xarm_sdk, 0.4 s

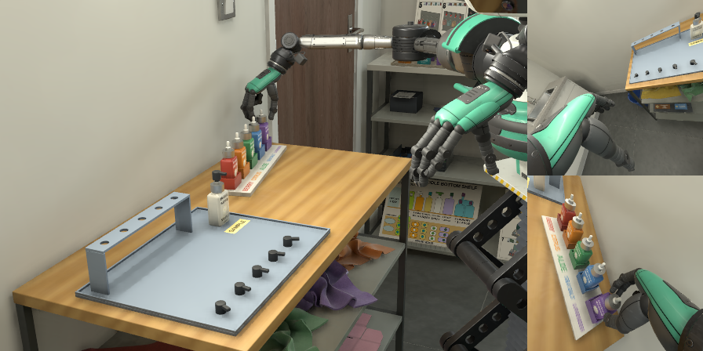R 507 -621 106, -1 0 -100, 97 23 -1, 38, tips 15 20 124, 24 73 125, 6 73 126, -10 40 63, -22 39 57. L 370 363 275, 0 0 -100, -100 0 0, 96, tips 15 12 123, 21 -106 124, 4 -106 125, -13 -107 122, -28 -104 102. Base. Camera 797 1288 636, -14 -93 -34, -99 16 -3
right.set_servo_cartesian([506.7, -621.1, 105.7, -179.5, 0.0, 103.2])
right.set_gripper_position(338)
right.move_thumb(14.6, 20.0, 124.4)
right.move_index(24.1, 72.9, 125.3)
right.move_middle(6.5, 73.5, 125.7)
right.move_ring(-10.1, 40.4, 63.5)
right.move_little(-21.7, 39.3, 56.8)
left.set_servo_cartesian([369.9, 363.3, 274.6, -180.0, 0.0, -90.1])
left.set_gripper_position(850)
left.move_thumb(15.0, 12.0, 123.1)
left.move_index(21.1, -105.7, 124.2)
left.move_middle(4.0, -106.2, 125.3)
left.move_ring(-12.6, -106.9, 121.5)
left.move_little(-28.1, -104.4, 102.2)
base.move(0.0, 0.0, 0.0)

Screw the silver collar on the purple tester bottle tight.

right.set_servo_cartesian([508.1, -621.5, 105.2, -179.4, -0.1, 128.6])
right.set_gripper_position(331)
right.move_thumb(14.7, 20.5, 124.4)
right.move_index(24.1, 73.4, 125.3)
right.move_middle(6.4, 72.7, 125.7)
right.move_ring(-10.1, 40.4, 65.5)
right.move_little(-21.4, 39.3, 59.5)
left.set_servo_cartesian([370.2, 363.5, 274.4, -180.0, 0.0, -90.0])
base.move(-0.1, -0.1, 0.0)
